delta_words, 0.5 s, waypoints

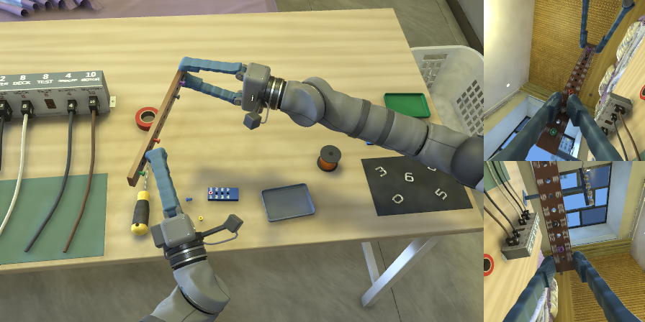R -73 697 653, -97 0 26, 0 -100 0, 29. L -115 700 449, -34 -26 90, 4 96 29, 8. Camera 942, 4 84 54, 100 -5 0

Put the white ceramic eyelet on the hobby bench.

R left 1 tipaway 0 close 13 L right 11 near 3 tipaway 0
